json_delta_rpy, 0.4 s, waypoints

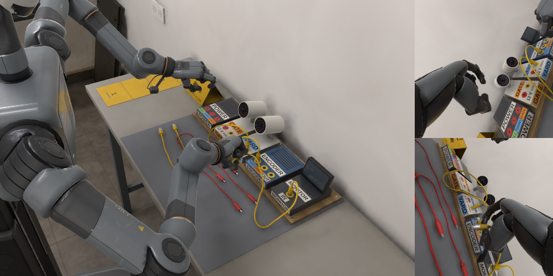R 579 11 94, 53 -4 -84, 57 76 32, 0, tips 15 35 106, 25 56 109, 6 45 63, -14 43 56. L 544 280 196, 57 14 -81, -80 35 -50, 13, tips 17 -26 108, 26 -66 109, 6 -44 75, -13 -40 67. Base. Camera 251 -788 927, 21 73 -65, 97 -26 1

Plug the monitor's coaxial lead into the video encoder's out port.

{"right": {"position": {"x": 75.7, "y": -32.3, "z": 16.6}, "rotation": {"roll": -10.3, "pitch": -17.7, "yaw": 7.2}, "thumb": {"thumb_x": 4.2, "thumb_y": 12.8, "thumb_z": -5.2}, "index": {"index_x": -1.0, "index_y": -14.7, "index_z": -9.4}, "middle": {"middle_x": 0.0, "middle_y": 0.1, "middle_z": 0.0}, "ring": {"ring_x": 0.1, "ring_y": 0.0, "ring_z": -0.1}}, "left": {"position": {"x": 0.1, "y": -0.1, "z": 0.1}, "thumb": {"thumb_x": 0.5, "thumb_y": 0.1, "thumb_z": -0.2}, "index": {"index_x": 0.0, "index_y": -0.1, "index_z": 0.1}, "middle": {"middle_x": 0.0, "middle_y": 0.2, "middle_z": -0.5}, "ring": {"ring_x": -0.2, "ring_y": -0.6, "ring_z": 0.0}}}
